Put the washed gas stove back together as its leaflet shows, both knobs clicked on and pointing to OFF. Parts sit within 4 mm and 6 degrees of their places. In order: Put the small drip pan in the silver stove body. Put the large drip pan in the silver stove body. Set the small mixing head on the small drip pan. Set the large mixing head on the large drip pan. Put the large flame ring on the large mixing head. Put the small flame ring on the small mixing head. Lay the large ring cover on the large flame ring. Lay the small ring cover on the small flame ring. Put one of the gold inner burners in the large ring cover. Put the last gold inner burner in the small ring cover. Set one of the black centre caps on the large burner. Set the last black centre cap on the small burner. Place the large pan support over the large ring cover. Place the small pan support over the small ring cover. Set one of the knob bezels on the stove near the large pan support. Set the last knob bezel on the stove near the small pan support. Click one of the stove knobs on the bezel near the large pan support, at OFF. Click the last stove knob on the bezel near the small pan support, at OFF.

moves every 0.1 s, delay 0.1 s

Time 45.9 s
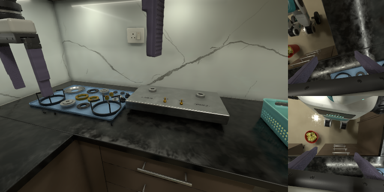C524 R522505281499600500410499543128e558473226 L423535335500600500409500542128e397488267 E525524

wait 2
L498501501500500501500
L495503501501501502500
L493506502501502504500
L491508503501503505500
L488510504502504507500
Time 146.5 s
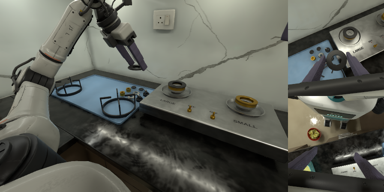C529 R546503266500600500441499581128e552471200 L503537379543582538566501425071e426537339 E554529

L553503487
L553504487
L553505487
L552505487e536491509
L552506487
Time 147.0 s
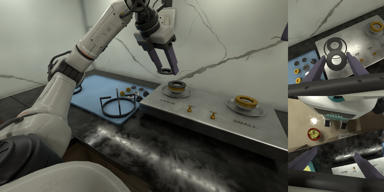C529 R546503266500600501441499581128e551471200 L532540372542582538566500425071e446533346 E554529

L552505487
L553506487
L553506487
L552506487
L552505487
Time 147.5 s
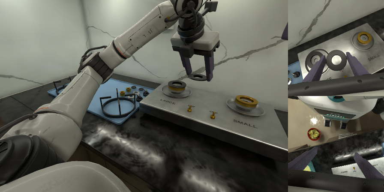C529 R546503266500600500441499581128e551471200 L562543365542582538566500425071e471529347 E554529

L553505487
L553506487
L552506487
L551508488
L548512489
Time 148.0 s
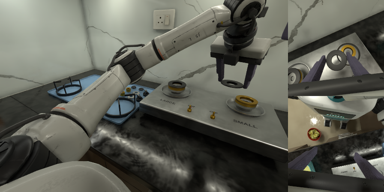C529 R546503266500600500441499581128e551471200 L591547358542583537566500425071e496527340 E554529

L535519492
L521523495
L508515499
L502504500
hold
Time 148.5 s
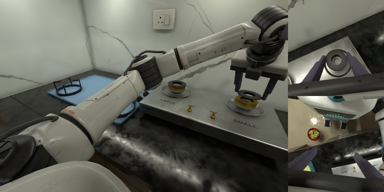C529 R546503266500600501441499581128e552472200 L601555355543582538566500425071e504530336 E554529

hold
L499505500
L499509500
L499509500
L500507500
L500506500
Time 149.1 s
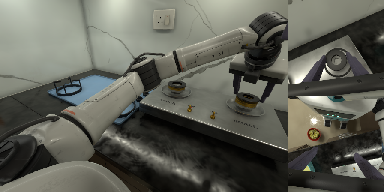C529 R546503266500600501441499581128e552471200 L601559355543582538566500425071e503532337 E554529

L500506500
hold
hold
L499502500500500500513
hold
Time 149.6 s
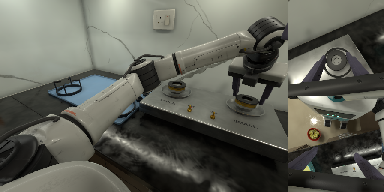C529 R546503266500600501441499581128e552472200 L601560355543582538566500425071e502532338 E554529

hold
L500502500
hold
hold
hold
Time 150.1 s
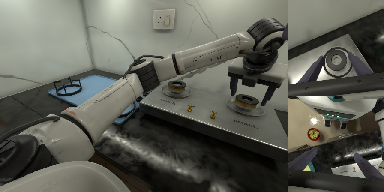C529 R546503266500600501441499581128e552471200 L601561355543582538566500425084e502533338 E554529

hold
L496486502
L489474506499499500460
L475476514499498501460
L462487522499498501460
L455494526499497501500
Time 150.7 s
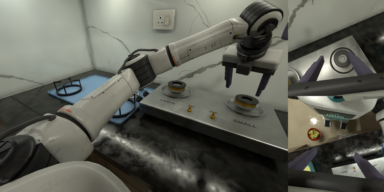C529 R546503266499600501441499581128e551472200 L591552361542582538567500426076e495529341 E554529

L453498527499497501463
L454500526499497501500
L454500526499497502500
L454500526499497502500
L453500526499497501500
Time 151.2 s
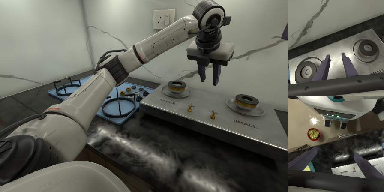C529 R546503266499600501441499581128e552472200 L565551375539583539571500430039e474532348 E554529

L453500526499497501500
L453500526499497501500
L454500527499497501500
L454499526499497502500
L454499526499497502500
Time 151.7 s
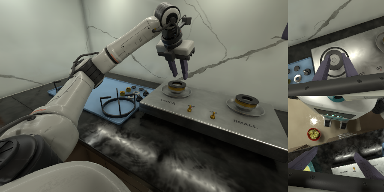C529 R546503266499600501441499581128e552472200 L539551390535585540575500434039e455535348 E554529

L454499526499497501500
L453500527499497501500
L453500527499497501500
L453501526499497501500
L454502526499497501500
